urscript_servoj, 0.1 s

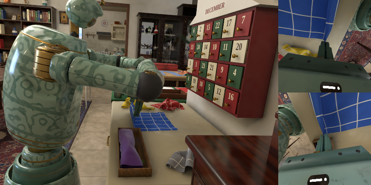R joints 98 21 -84 109 132 -117 37, 444 -40 826, -18 0 -98, 98 1 -18, 3. L joints 98 50 -84 122 134 -117 22, 441 196 829, -18 -1 -98, -98 1 18, 3. Torso joints 179. Base. Camera 342 -908 1118, 12 97 -21, 99 -11 6
servoj([1.7133, 0.3633, -1.4707, 1.9001, 2.3098, -2.0477, 0.6487]) # right
rq_move(248) # right
servoj([1.7169, 0.8690, -1.4598, 2.1291, 2.3433, -2.0487, 0.3761]) # left
rq_move(248) # left
set_torso([0.179])
set_base([0.000, 0.000, 0.0000])

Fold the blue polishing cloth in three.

servoj([1.6935, 0.3409, -1.4690, 1.7572, 2.3888, -2.0763, 0.5519]) # right
rq_move(243) # right
servoj([1.7012, 0.8169, -1.4676, 1.9819, 2.4299, -2.1007, 0.3186]) # left
rq_move(242) # left
